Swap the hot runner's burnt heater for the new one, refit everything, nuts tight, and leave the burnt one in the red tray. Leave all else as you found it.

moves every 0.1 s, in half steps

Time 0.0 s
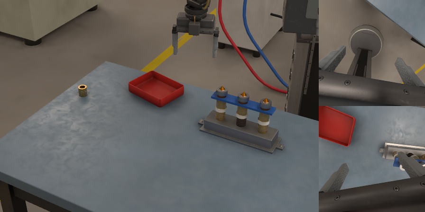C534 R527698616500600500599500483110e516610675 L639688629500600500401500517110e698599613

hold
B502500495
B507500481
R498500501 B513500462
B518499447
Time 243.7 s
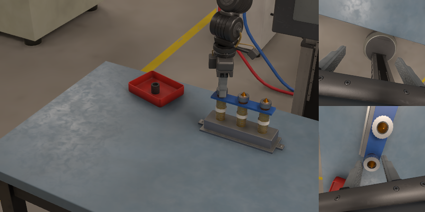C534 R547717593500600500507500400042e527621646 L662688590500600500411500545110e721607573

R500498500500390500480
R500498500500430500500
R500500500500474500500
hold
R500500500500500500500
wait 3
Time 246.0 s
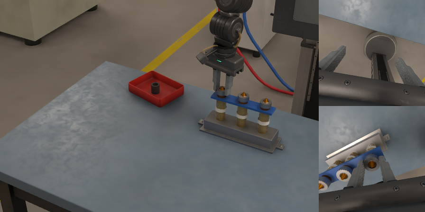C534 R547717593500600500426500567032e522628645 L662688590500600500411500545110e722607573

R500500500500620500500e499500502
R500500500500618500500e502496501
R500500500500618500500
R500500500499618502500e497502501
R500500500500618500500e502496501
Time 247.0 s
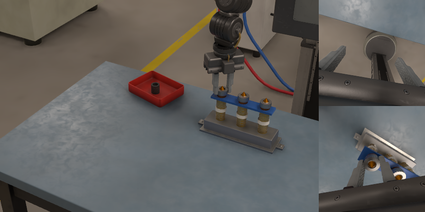C534 R547717593500600500599500514032e522629646 L662688590500600500411500545110e722607573

R500500500500610500511e503496499
R500500500500570500500
R500500500500528500500
hold
hold
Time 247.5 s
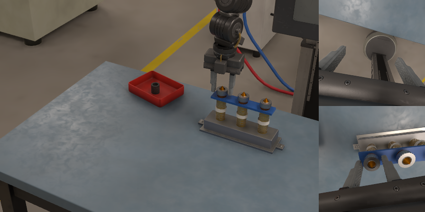C534 R547717592500600500592500462043e522629646 L662688590500600500411500545110e722607573

hold
R500500500500452500500
R500500500500404500500e509482501
R500500500500384500500
R502498501499384502500
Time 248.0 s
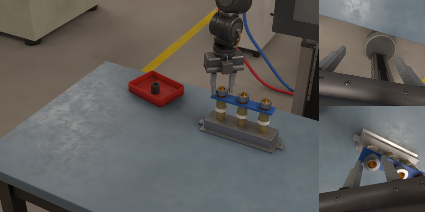C534 R547717592500600500599500515043e523626646 L662688590500600500411500545110e722607573

R501500503499382502500e512480500
R499500502500382500500
R500498500500380500500
R500500500500382500500
R500500500500382500500e506494499
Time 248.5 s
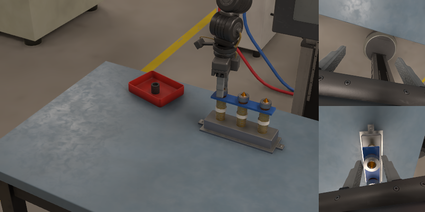C534 R547717593500600500522500597043e526622646 L662688590500600500411500545110e721607573

R500500500500382500500
R500500500500382500500e498504499
R500498500499382502500
R500500500499382502500e497504501
R500500500500384500500
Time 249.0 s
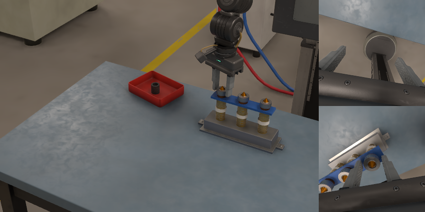C534 R547717593500600500425500566043e526622646 L662688590500600500411500545110e721607573

R500500500500382500500e498506499
R500498500500382500500
R499500502500382500500
R500500500500382500500e498502499
R500500500500382500500
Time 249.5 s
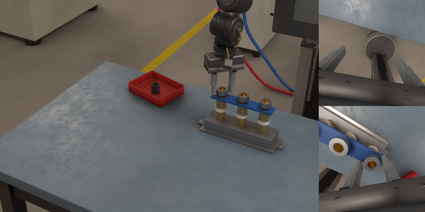C534 R547717593500600500406500465043e526622646 L662688590500600500411500545110e722607573

R500500500500380500500e496506500
R500500500500382500500
R500500500500382500500e498504499
R500498500500382500500
R500500500500384500500
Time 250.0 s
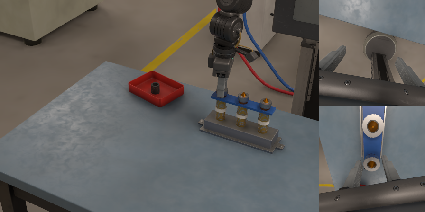C534 R547717593500600500475500403043e526622646 L662688590500600500411500545110e722607573

R500500500500380500500
R502500501500388500480
R502498501500428500500
R499500502500474500500
R500500500
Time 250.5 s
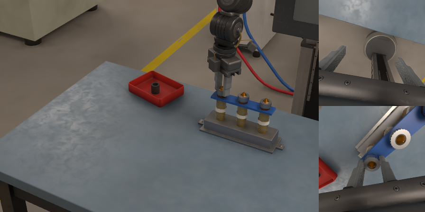C534 R547717593500600500548500412033e528619646 L662688590500600500411500545110e721607573

hold
hold
R500500500500548500500
R500500500500596500500
R500500500500618500500
R500500500500618500500
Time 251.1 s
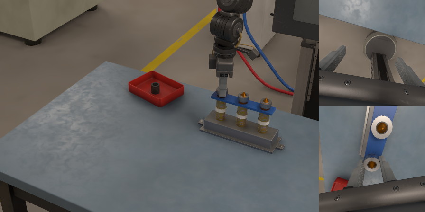C534 R547717593500600500484500401033e526622646 L662688590500600500411500545110e722607573

R500500500500618500500
R500500500500618500500
R499500502500618500500
R499500502500616500500e491516499
R499500502500618500500
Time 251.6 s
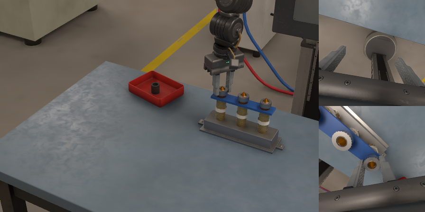C534 R547717592500600500406500466033e523627646 L662688590500600500411500545110e722607573

R499500502500620500500
R500500500500620500500e500500500
R500500500500618500500
R500500500500618500500e502496501
R500500500500618500500e502494501
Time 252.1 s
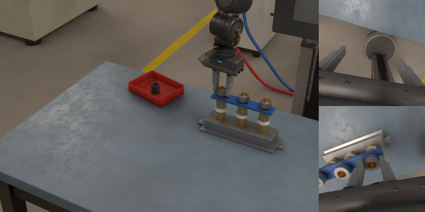C534 R547717592500600500426500567033e522629645 L662688590500600500411500545110e721607573

R502500501500618500500
R502500501500618500500e500500500
R502500501500620500500e502496501
R502500501500620500500
R500500500500618500500e502498501
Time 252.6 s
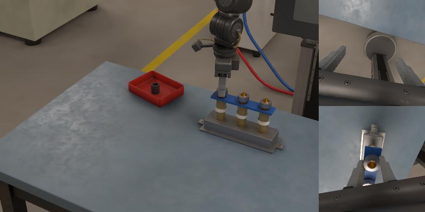C534 R547717593500600500524500597033e522629645 L662688590500600500411500545110e721607573

R500500500500618500500
R500500500500618500500e497504501
R500500500500618500500e500498500
R500500500500620500500e500498500
R500500500500618500500e502496501
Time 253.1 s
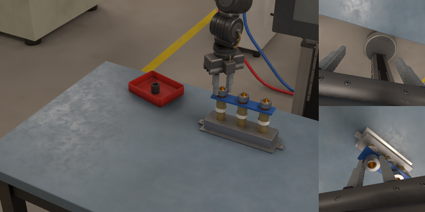C534 R547717593500600500597500525033e522629645 L662688590500600500411500545110e721607573

R500500500500620500500e502496501
R500500500500612500500
R500500500500574500500
R500500500500534500500
hold
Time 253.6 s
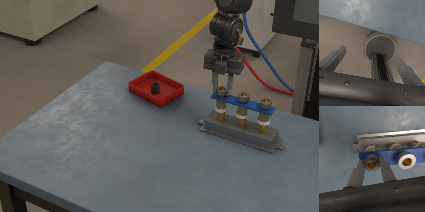C534 R547717593500600500593500464033e522630645 L662688590500600500411500545110e722607573

hold
R500500500500504500518
hold
hold
hold
R500498500
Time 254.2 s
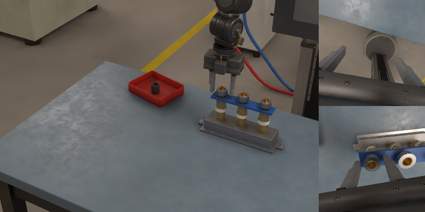C534 R547717593500600500593500462051e522630645 L662688590500600500411500545110e722607573

R500488500
R500476500
R500460500
R502444501e516454513
R502432501e524436518
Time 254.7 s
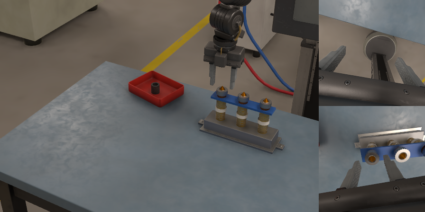C534 R547710592500600500593500462051e523624647 L662688590500600500411500545110e722607573

R502428501e524440518
R502440501e516460515
R500456500
R498472499
R498484499
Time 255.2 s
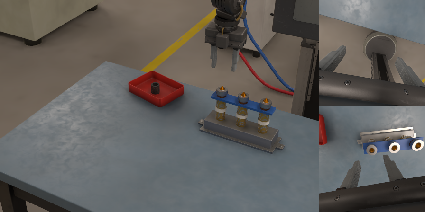C534 R547696593500600500593500462051e527614650 L662688590500600500411500545110e721607573

R500494500
hold
hold
hold
hold
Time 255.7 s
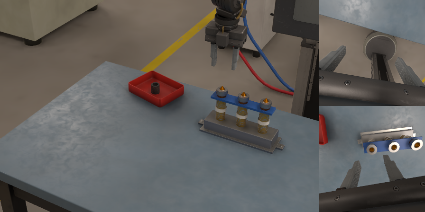C534 R547695593500600500593500462051e528614650 L662688590500600500411500545110e721607573

hold
hold
hold
hold
hold
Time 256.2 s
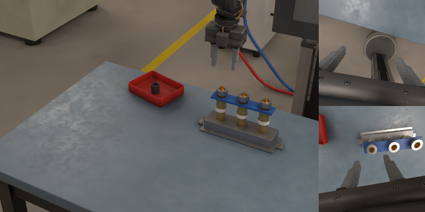C534 R547695593500600500593500462051e528614650 L662688590500600500411500545110e721607573

done
